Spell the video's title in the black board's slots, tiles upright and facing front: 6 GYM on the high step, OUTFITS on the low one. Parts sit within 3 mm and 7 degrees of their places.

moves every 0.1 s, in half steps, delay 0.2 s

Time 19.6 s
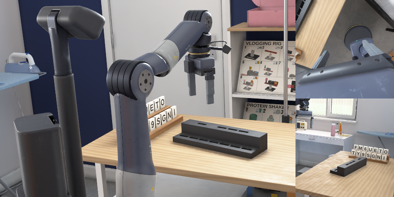C514 R534594609499600500534500406110e485561546

R501500498
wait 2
Re497492498
hold
Re496482495
Re495478494
Re495474494
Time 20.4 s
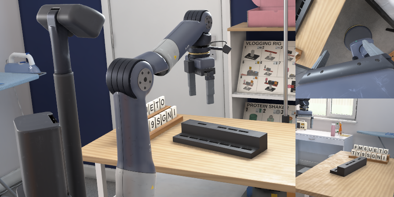C514 R534594609499600500534500406110e485560546

R498502499e495476494
Re495472494
Re495468494
Re496466495
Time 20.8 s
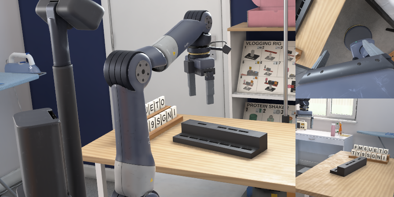C514 R534594609499600500534500406110e484555545

Re496464495
R501500498e496460495
Re496458495
Re498458496
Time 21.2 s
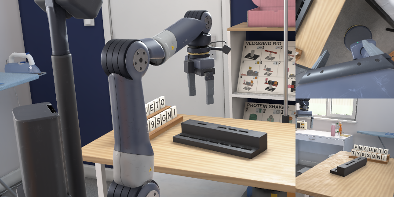C514 R534594609499600500534500406110e483548543

Re497458498
Re498458499
Re498458499
Re500458500
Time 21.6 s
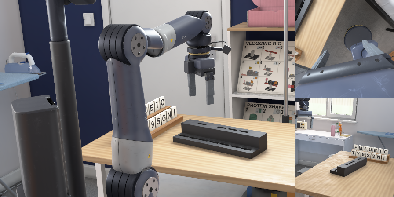C514 R534594609499600500534500406110e483538543

Re500458500
Re502458501
Re503458502
Re502458504
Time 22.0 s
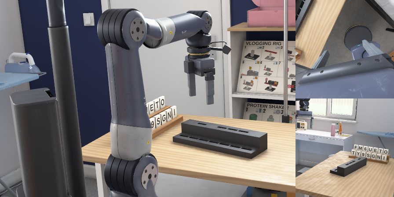C514 R534594609499600500534500406110e483529543

Re504458505
Re504458505
Re505458506
Re505460506
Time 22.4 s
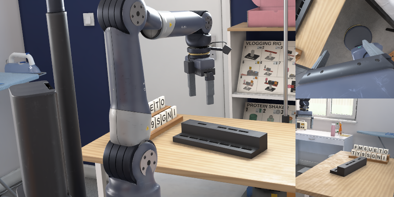C514 R534594609499600500534500406110e484520544

R500498497e505460506
Re507460508
Re507460510
Re507468508
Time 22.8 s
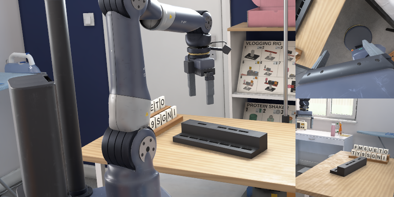C514 R534594609499600500534500406110e485511545

Re505474506
Re505480506
R501496498e504482505
Re504486505
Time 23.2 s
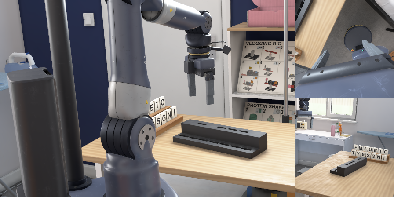C514 R534594609499600500534500406110e486504547

hold
Re502492501
hold
hold
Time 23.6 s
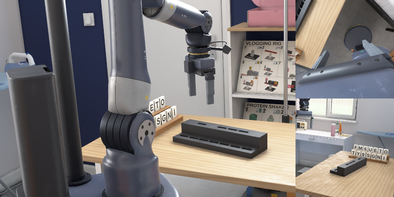C514 R534594609499600500534500406110e487501548

hold
hold
B500502500
B500509500
B501519500
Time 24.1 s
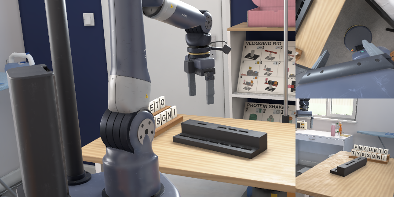C514 R534594609499600500534500406110e487500549

B502529500
B502538500
B502547500
B502554501
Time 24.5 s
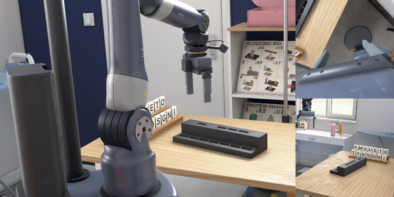C514 R532594616499600500534500406110e485500556

B503559501
B504564500
B504567500
B503568500
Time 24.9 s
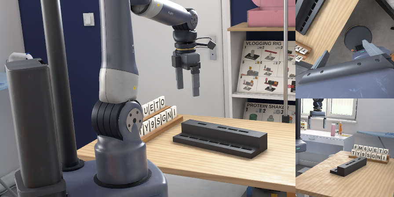C514 R525594637499600500534500406110e479500577

B503568501
B503568501
B503565500
B503558500
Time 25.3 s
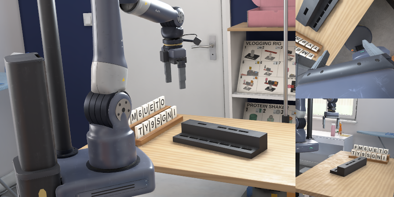C514 R517594666499600500534500406110e470500605

R501498496 B503553500
B503547501
B502538501
B501529500
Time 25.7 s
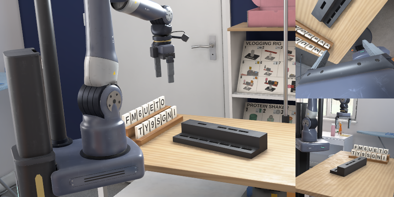C514 R509594691499600500534500406110e462500630

B501520500
B500509500
hold
hold
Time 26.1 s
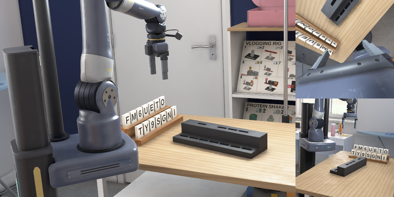C514 R505594704499600500534500406110e458500643

hold
hold
R508500503500490500460
R518498509500478500460
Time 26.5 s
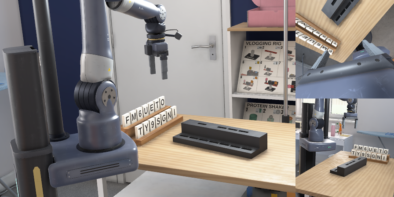C514 R504594704499600500534500406110e458500643

R535500521500460500460
R547500530500444500460
R559500538500430500460
R562504541500424500460
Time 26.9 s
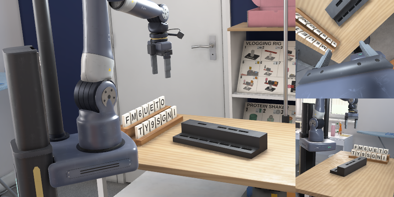C514 R508594707499600500549500413087e461501647

R559518538501428498460
R549530531501440498466
R532530521501460498500
R519522511500476500500
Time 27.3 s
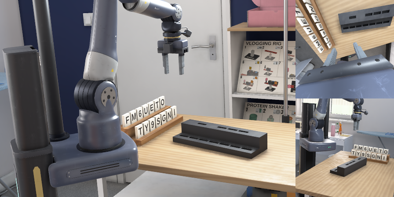C514 R521596715499600500587500450051e471504657

R508512503500488500500
hold
R500498497501500498500
hold
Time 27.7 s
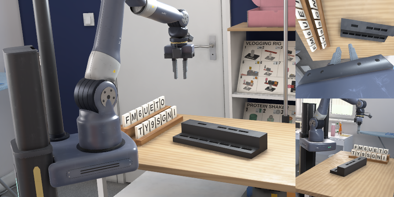C514 R526601719499600499595501470026e476507662

R498500499
R489504502500502500500
R477512508500504500500
R455524517500506500500
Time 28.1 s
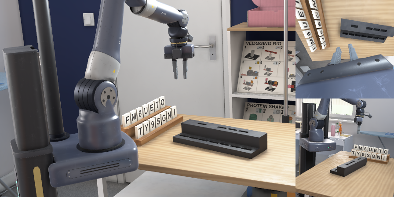C514 R526601719500600500596500470026e475507662

R435538527500508500500
R418550534500512500500
R403560540502514501500
R399562542503514500500
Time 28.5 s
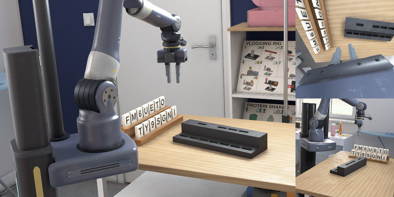C514 R517606723500600500594500466026e473507664

R397562541503514500500
R400556541502514501500
R403550540502514501500
R418540534502512501500
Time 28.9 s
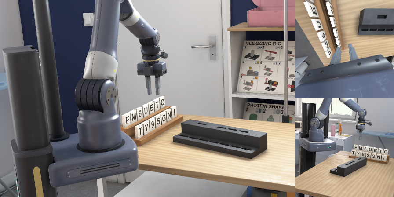C514 R496620732501600500590499456026e468509672

R434532526502510501500
R457520518
R474510511500504500500
R488506503
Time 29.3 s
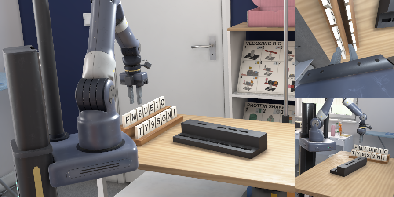C514 R478629740501600500585499448026e463512680

hold
hold
hold
hold
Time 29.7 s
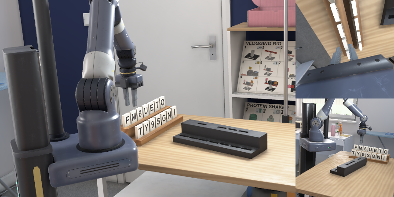C514 R474631741501600500585499447026e462513682

hold
R501498496
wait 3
R501510498500500503500
R502524497
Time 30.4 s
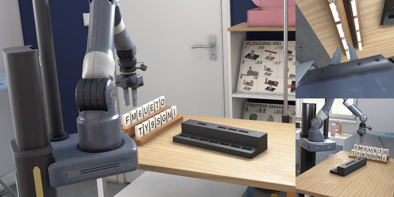C514 R475631741501600500585499447026e462513682

R502542497
R501550496
R500542497
R500526497500500500474
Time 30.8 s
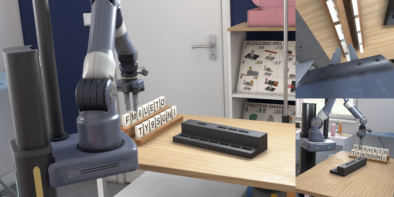C514 R475638741499600500585500447026e463515685

R500512497
R501504498
hold
hold
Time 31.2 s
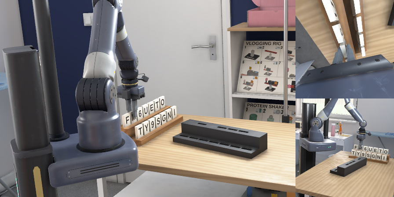C514 R475643741499600500585500447012e464518689

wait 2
R501486498
R501468498
R501440498
R501420498500502500500
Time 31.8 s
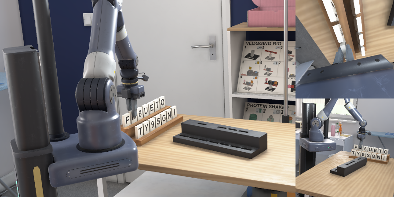C514 R475641741499600500585500447011e464518689

R506418495500504500500
R518430489500508500500
R544454478500520500500
R568478466500532500500
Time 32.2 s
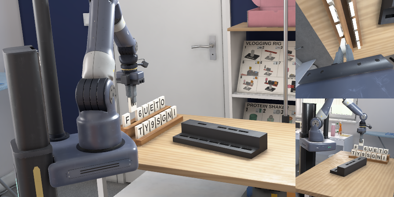C514 R476625740499600500583500445011e462512680

R592492453499542502500
R605496446500548500500
R613500442498552499500
R613500442498554499500
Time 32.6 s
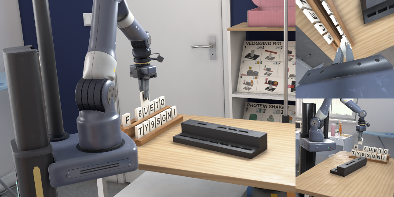C514 R492621733498600500566501425011e466509673

R612500443500552497500
R612500443500552497500
R614500443500554497500
R616500441500554500500
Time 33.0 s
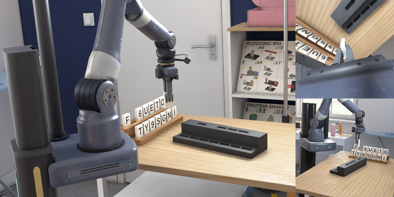C514 R516621721499600500533501406011e476509668

R613498442500552500500
R613500442500552497500
R612500443500552497500
R612504443498552499500
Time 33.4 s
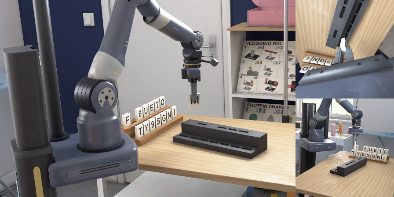C514 R541621709499600501493501400011e487512665

R610520445498552499500
R609538447500552497500
R596554451500544497500
R577558460500536497500
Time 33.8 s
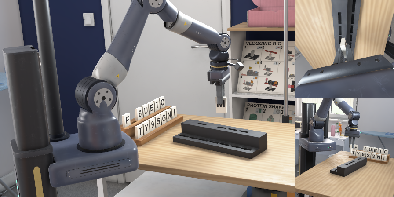C514 R565624697499600500455500411011e500519663

R553546472501526498500
R530528483501516498500
R513514492
hold
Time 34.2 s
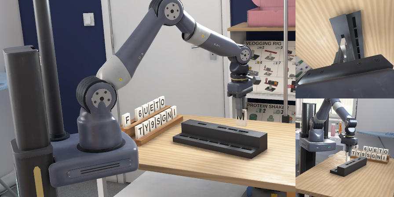C514 R580634689500600500435500424011e514529662

hold
R498500499
R498500499
hold
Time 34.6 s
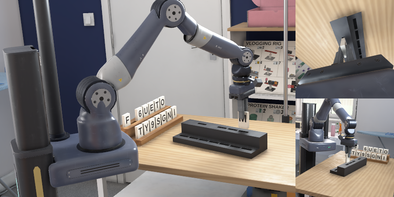C514 R581636689500600500434500425011e515531662

hold
hold
R496498499
hold
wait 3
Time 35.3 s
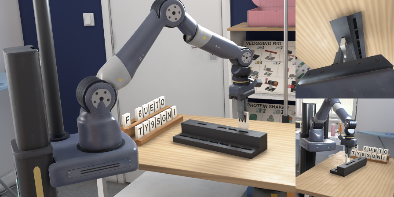C514 R581636689500600500434500425011e515531662

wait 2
R498500499
R497506500499502502500
R497510500
R498510499
R500508497
R500508497
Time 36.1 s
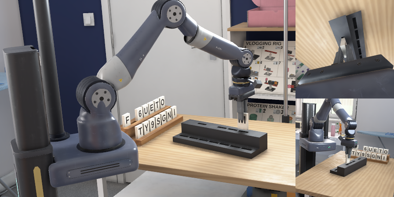C514 R581637689499600500433499426011e516532662

R498508499
R498508499
R498510499
R498510499
